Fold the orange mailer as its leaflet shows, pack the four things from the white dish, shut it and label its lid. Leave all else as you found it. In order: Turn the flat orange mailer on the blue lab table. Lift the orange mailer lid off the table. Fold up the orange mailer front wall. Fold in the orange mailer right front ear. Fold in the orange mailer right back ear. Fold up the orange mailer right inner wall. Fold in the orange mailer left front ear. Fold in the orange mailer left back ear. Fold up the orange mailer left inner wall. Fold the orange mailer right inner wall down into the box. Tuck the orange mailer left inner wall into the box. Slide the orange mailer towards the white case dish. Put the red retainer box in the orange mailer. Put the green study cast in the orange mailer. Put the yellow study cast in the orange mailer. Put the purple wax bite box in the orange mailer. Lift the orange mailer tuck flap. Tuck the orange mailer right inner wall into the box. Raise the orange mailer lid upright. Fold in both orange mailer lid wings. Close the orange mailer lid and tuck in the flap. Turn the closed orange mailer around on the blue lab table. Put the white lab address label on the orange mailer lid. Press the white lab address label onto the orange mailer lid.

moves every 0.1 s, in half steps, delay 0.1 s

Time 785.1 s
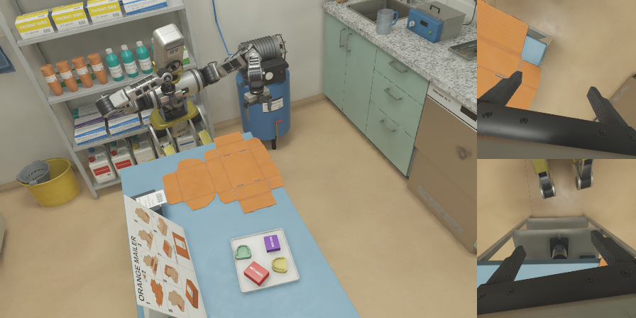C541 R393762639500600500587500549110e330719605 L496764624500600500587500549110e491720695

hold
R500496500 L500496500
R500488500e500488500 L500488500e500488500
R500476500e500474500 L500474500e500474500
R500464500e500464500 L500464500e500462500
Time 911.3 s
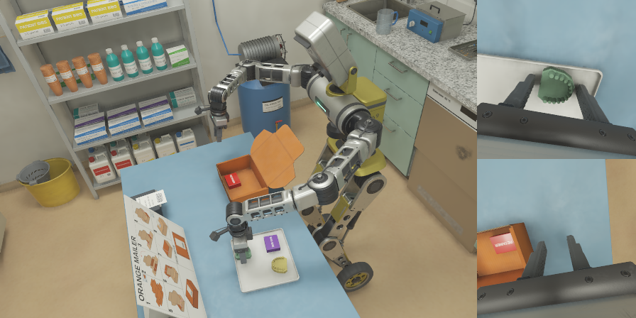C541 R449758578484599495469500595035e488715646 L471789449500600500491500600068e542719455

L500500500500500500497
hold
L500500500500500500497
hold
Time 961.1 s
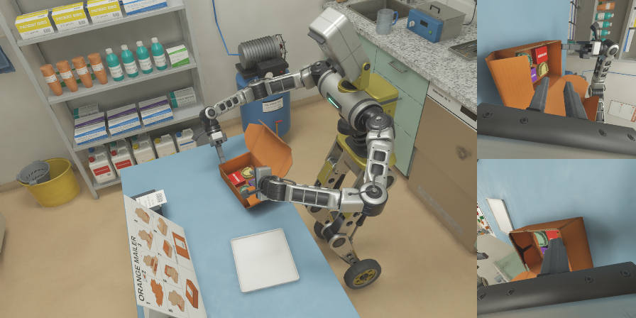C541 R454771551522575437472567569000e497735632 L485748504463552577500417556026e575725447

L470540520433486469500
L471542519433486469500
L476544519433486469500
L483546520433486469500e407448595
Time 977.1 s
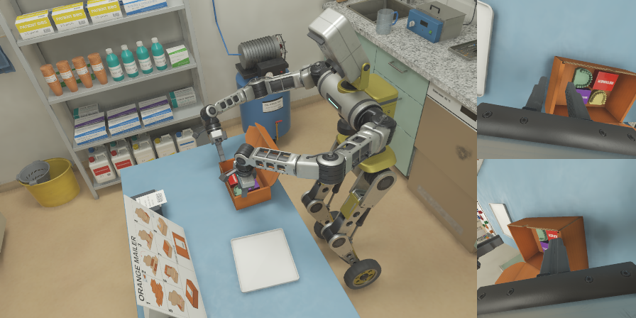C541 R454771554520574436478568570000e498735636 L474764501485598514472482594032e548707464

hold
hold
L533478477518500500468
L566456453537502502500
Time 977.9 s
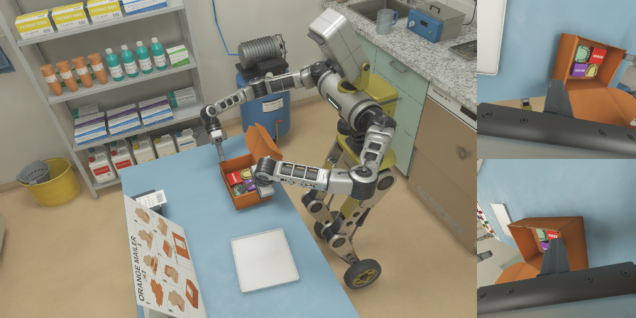C541 R454771554521574436478568570000e498735636 L495752490482585550475447581000e575711446

L604486523549506527500
L606492540551506530500
L600494548552506532500
L588492550549506531500
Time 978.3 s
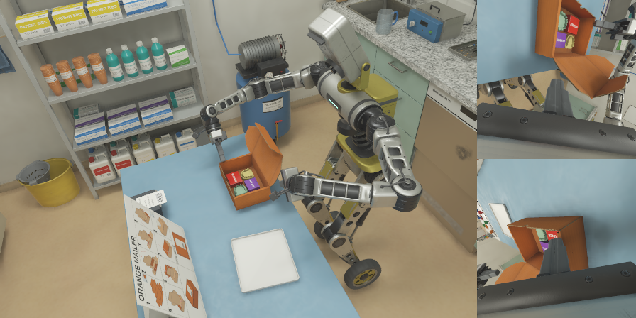C541 R454771554520574436478568570000e498735636 L515750496470560574490421560000e598717441

L550494558532504519500
L509498567
L483498576
L474498576e445502494
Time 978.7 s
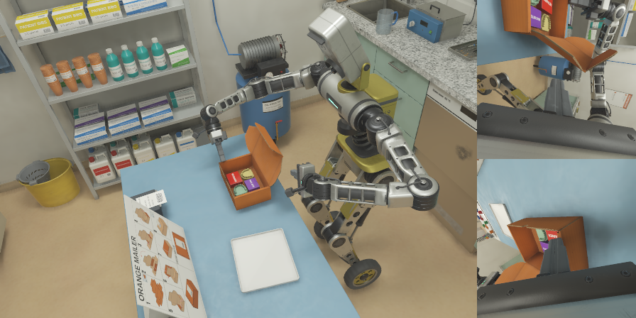C541 R454771554520574436478567570000e498735636 L523749512466541584501410544000e609719441

L471498575
L474498572
L484500544
L494500514
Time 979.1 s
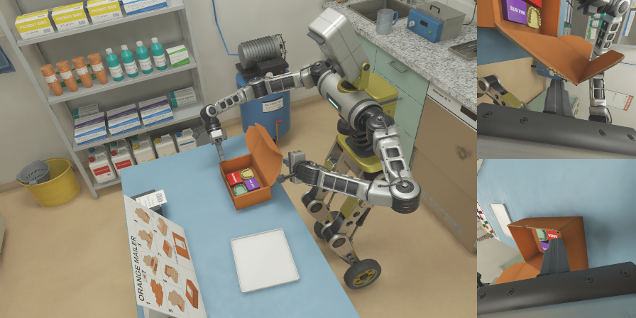C541 R454771554520574436478567570000e498735636 L518748525466541585501410544000e599719441

hold
hold
L480490492
L460480487
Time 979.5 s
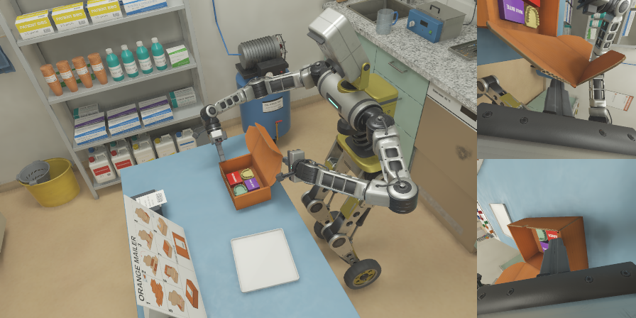C541 R454771554520574436478567570000e498735636 L517748525466542584501410544000e597719441

L452476484
L451478482
L449482483
L447488484
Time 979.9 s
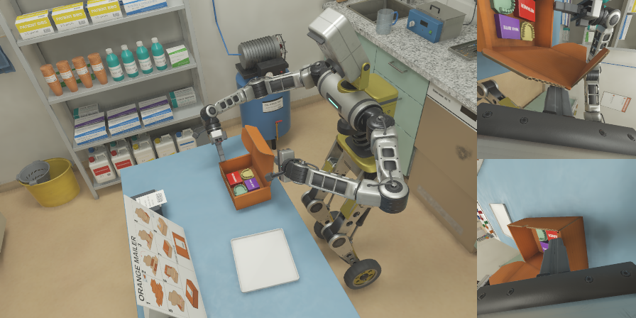C541 R454771554520574436478567570000e498735636 L506743522466542585501410544000e588719442

L447494484
L446498482
L446504482
L452508484
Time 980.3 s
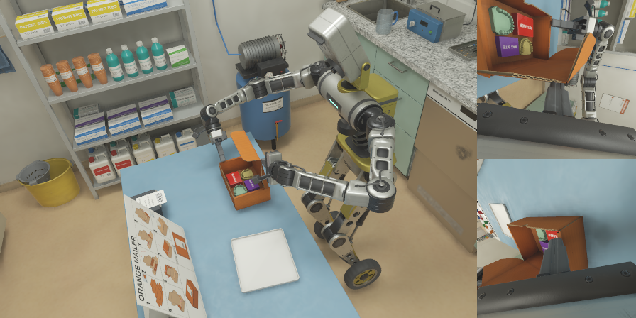C541 R454771554520574436478567570000e498735636 L496742518466541585501410544000e582719444

L469508491
L492502497
L519498506
L539496511
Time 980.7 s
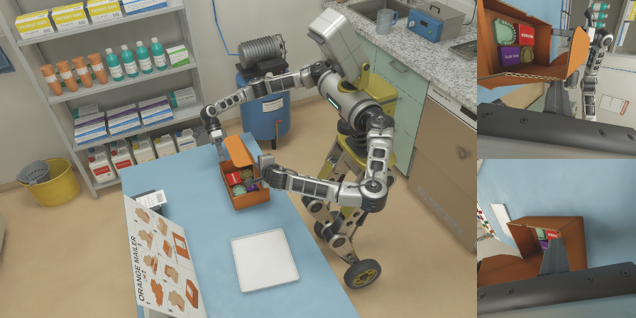C541 R454771554520574436478568570000e498735636 L492743517466541585501410544000e578720445

L550496515
L547496514e539488489
L530498510
hold
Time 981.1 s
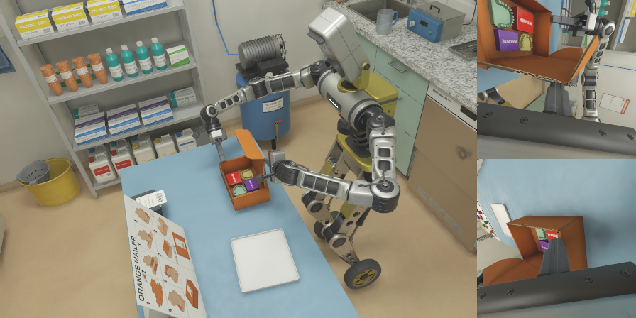C541 R454771554520574436478567570000e498735636 L501742520466541584501410545000e584719443

hold
hold
R502498499502502499500 L511502468476498488500
R502488499 L520502434450496476500
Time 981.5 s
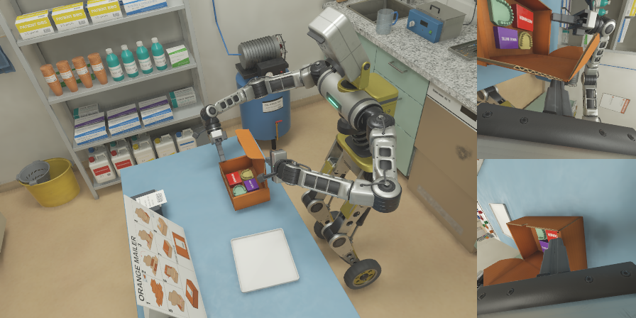C541 R454771554520574436478567571000e498735637 L502742518467548581498414550000e586716443

R502478499500502500500 L525500416438494471500
R502474504503504501500 L525502416438494471500
R503472528511502504500 L517504428442494478500
R505466554519502506500 L510508445450494485500
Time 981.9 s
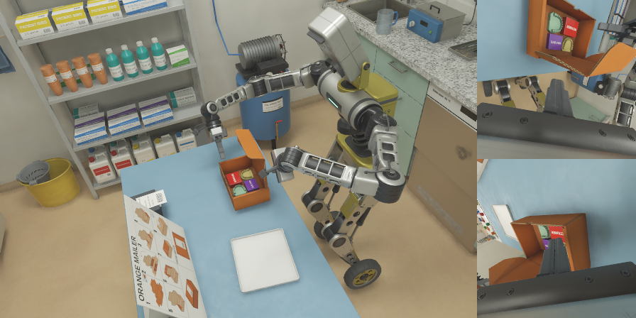C541 R455765556518576438479564573000e498732639 L507743501477583551482445582000e585706443

R507460580527502509500 L503512462455496491500
R509458597534500510500 L496512475460496496500e477470512
R511458597538498508500 L492512479462496499500
R518460585538500512500e507452537 L488510481464496500500
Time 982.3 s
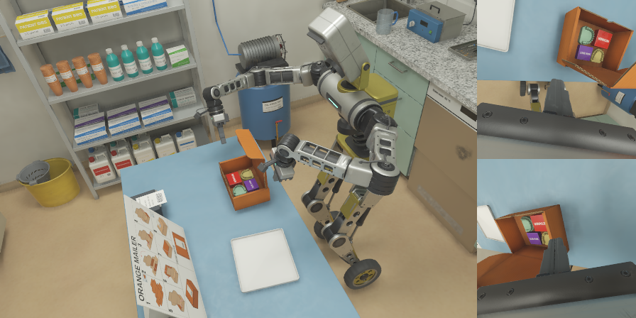C541 R456758573512588454476547585000e499726647 L507745495479594525477470593000e581702445

R530464550538504530500 L482510482464494505500
R544468516537508546500 L474508484465492511500
R555468493535508556500 L470506486464492514500
R554470484532506553500 L471504488467492515500
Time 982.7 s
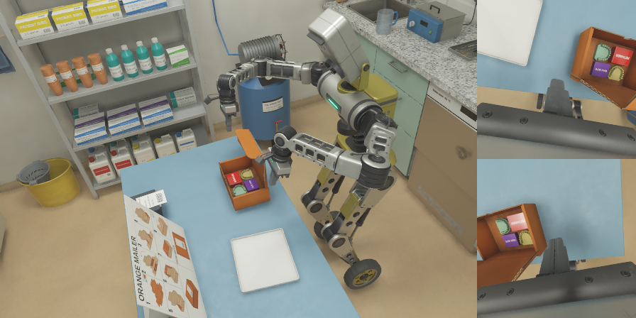C541 R464750582487597480472515595000e501717655 L502747491473596499473494596000e576698448

R536482486519504533500 L480502492479494508500
L492500497493498504500
hold
hold
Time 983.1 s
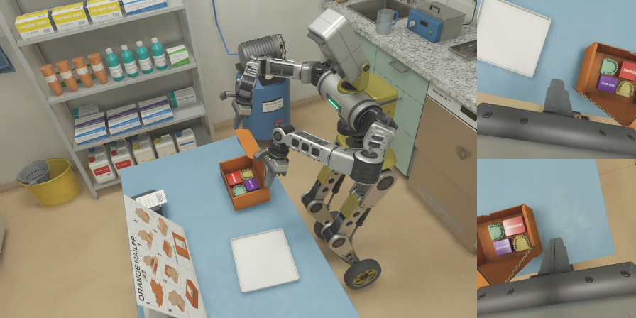C541 R470747579466594492474498596000e500713653 L499747490468594485470505595000e571695451

R502500499
R502500499500500500500
R500500500
L503500501
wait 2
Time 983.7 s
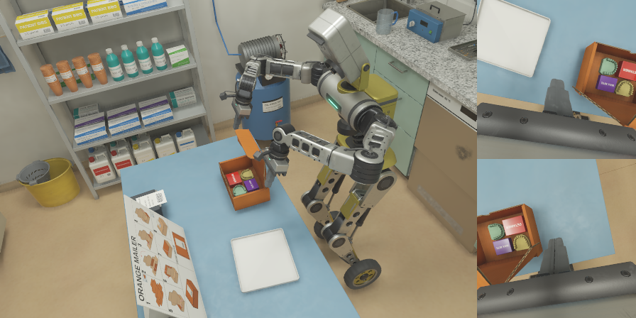C541 R470747579466594492473498596000e500713653 L499747490468594486470505595000e571695450

hold
R501500488501500497500 L493500513501500497500
R503502476500498496500 L488500524503500496500
R502502472498498496500 L482502527503502496500
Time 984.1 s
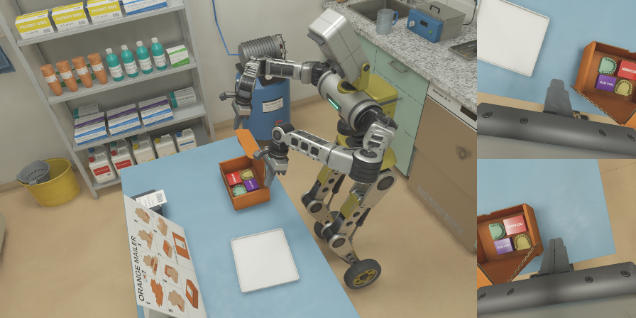C541 R470747577468594492473499596000e499713650 L498747492470594486470504595000e569695452

R498502474496498497500 L480502522505502497500e478492514
R494500474496498497500 L475500517507502501500
R490502476495498498500 L471500513508502503500
R488502477490498498500 L469502514511504504500
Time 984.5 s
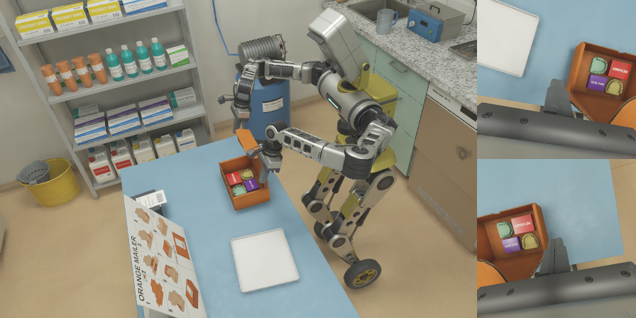C541 R469747572470595490472501596000e498713647 L494747496470595490472501596000e565694454

R490502476487496497500 L466504517513504504500
R491502473487496496500 L467504523516506505500
R494502470485494497500 L472502528519508506500
R498502465482494496500 L476502532520508508500
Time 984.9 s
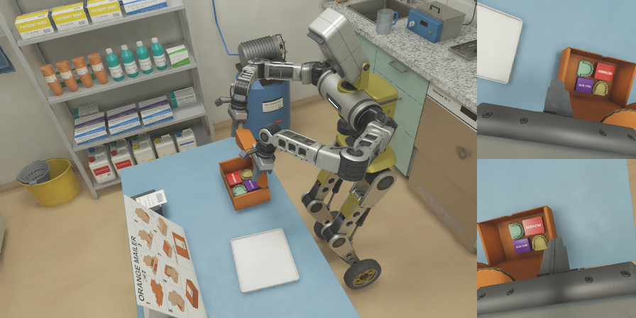C541 R467747566473594479469512594000e497715645 L486747501466594504476488596000e562697455

R502502463479494495500 L479504533520506508500
R496510466481494494500 L478510527521506505500
R486518473484494490500 L473518518521506501500
R476528479487494488500 L468530503518506495500
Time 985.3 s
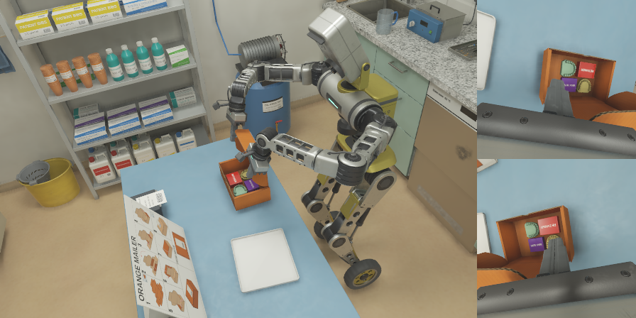C541 R466749559479591465466526590000e497719645 L481749506464591519481473594000e560702455

R466538486491496487500 L463538494514504493500
R463546489496498488500 L466546490510502493500
R470550493502500490500 L470548490504500491500
R479550499508500489500 L481552489498500487500
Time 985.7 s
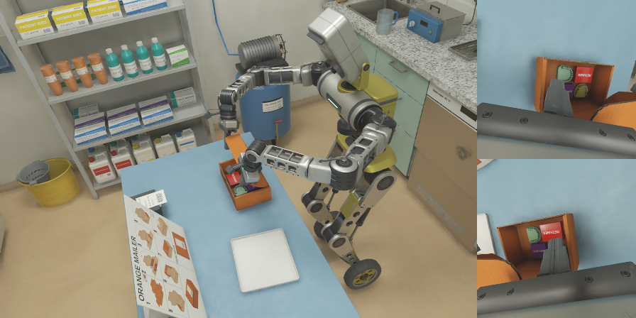C541 R459757556487591462466532588000e497723642 L474757505469591527482466592000e557706457

R488550504514502488500 L493552490493498481500
R501546511524504486500 L510552493486498473500
R513546516533504485500 L519548493480496470500
R513544512527502491500 L516542496483496480500
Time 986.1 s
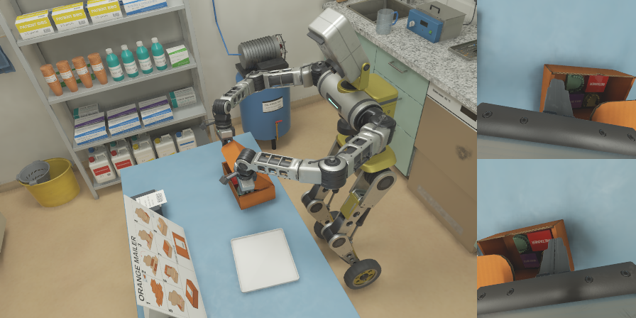C541 R458768558498597477471521593000e495725633 L474769503486597519475478594000e548710464

R508538507513500495500 L508534498490498489500
R505524504 L505520497
R501510502503500501500 L504514498
hold
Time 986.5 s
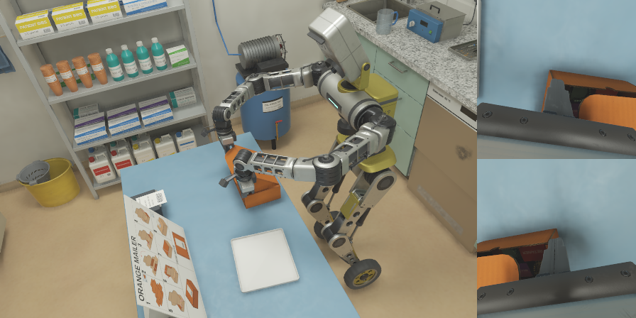C541 R459773559501598483472517594000e495726631 L475772503490598515473483595000e546710466

hold
R501498497
R502490495e497486499
R503486492501498502500 Le502500499
R504482491
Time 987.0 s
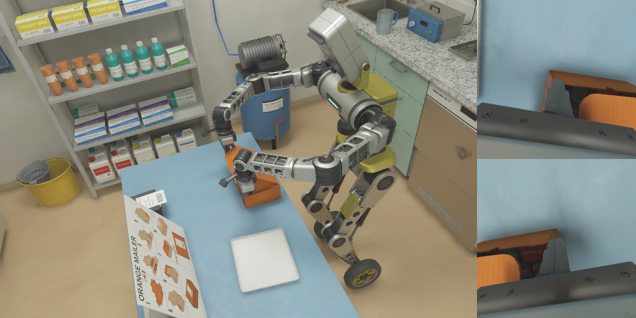C541 R460772559500599484472516595000e495724630 L475772503490598515473483595000e546710466

R519490502
R534496510
R543500514
R540502513
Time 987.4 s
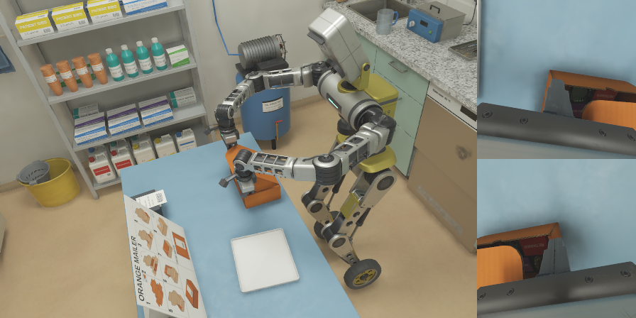C541 R464770559500599484471516594000e495724633 L475772503490598515473483595000e546710466

R524508508
R507512501
R500516500
R500518500
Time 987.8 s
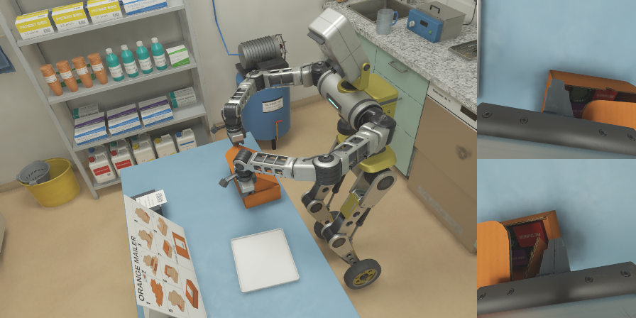C541 R469771561499599483471516594000e496725637 L475772503490598515473483595000e546710466

R500514500
hold
hold
R500512500 L521492480515500499540
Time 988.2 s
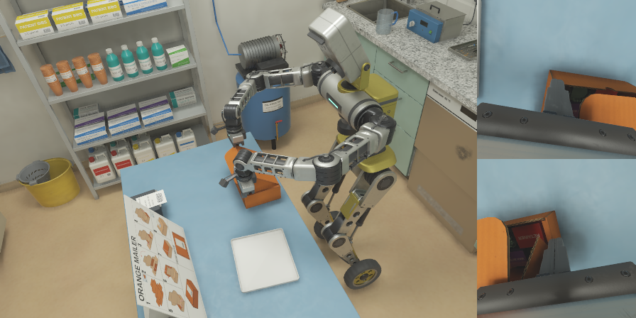C541 R470772561500599483471516594000e496726637 L475772503490598515473483595000e546710466

R500516500 L539470462530502502540
R500520500 L537456459534508510529
L527458473529516512500
R498522501 L511468490520528521500
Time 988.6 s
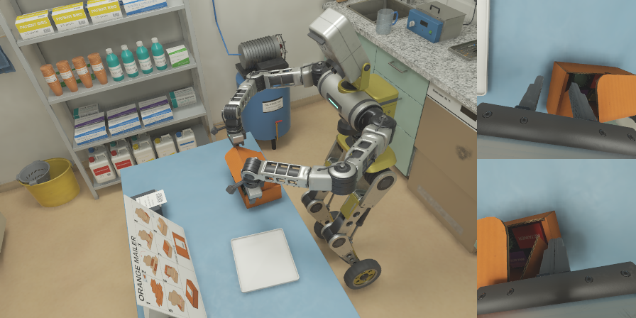C541 R470773560500598482471517594000e496726637 L483764496487592536480462590044e559712455

L498474501513538529500
L492476506509542536500
L491480509507542537500
L491478509509542536500
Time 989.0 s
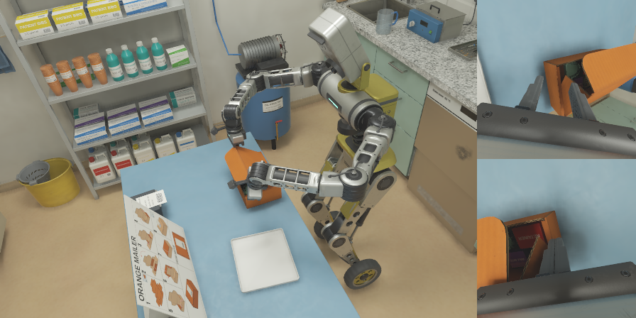C541 R470773560500598482471517594000e496726637 L482759497477584549518454587044e564715451

L491478509508542534500
L492478506509542536500
L495478507507542537500
L496478509507542537500
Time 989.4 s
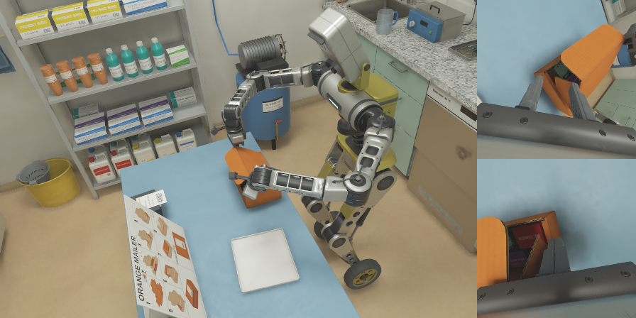C541 R470773560500598482471517594000e496726637 L481754499474574562555459573044e566719450

L494478510509544536500
L496478509509544536500
L496478509509542536500
L496480511507542537500
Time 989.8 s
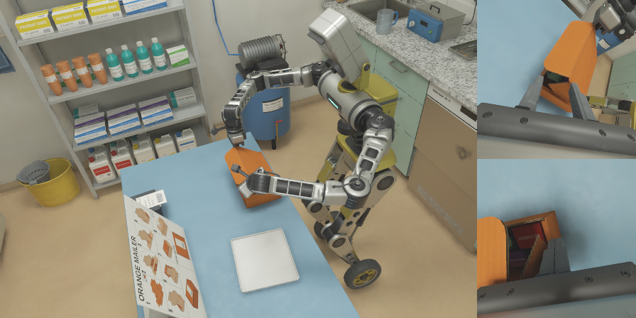C541 R470773560500598482471517594000e496726637 L481748501477563574584474548044e564723451

L497484515511540535500e480510513
L491490531523524528500
L483498547540506522500
L480506557550498519500
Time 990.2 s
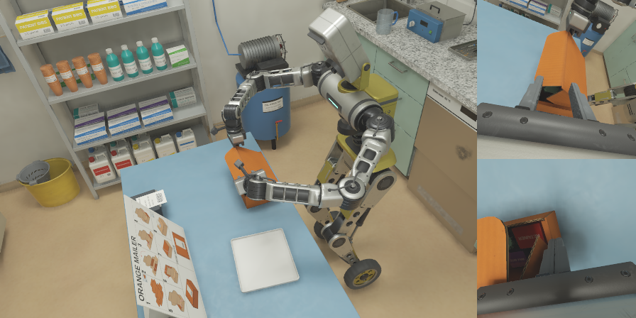C541 R470773560500598482471517594000e496726637 L480746506480548585595488529044e562726453

L481508555548494516500
L489506535531494509500
L495502512
hold
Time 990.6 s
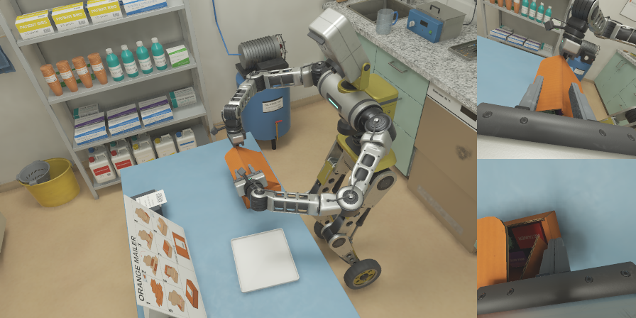C541 R470773560500598482471517594000e496726637 L477747515474520594595489529044e563738456

hold
hold
L497502499
L496502500
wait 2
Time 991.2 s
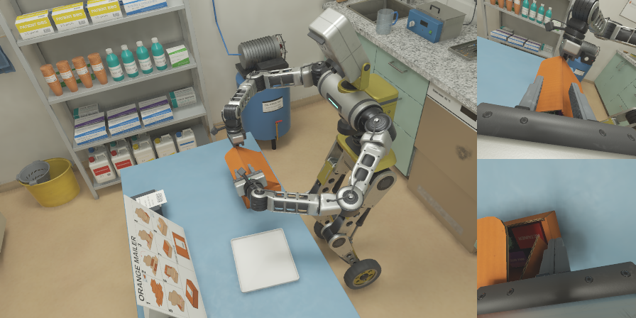C541 R470773560500598482471517594000e496726637 L477747515474520594595489529044e563739456

hold
L502518499503500496500
L506532499504498491500
L513540503507498478500
L518540504509498469500
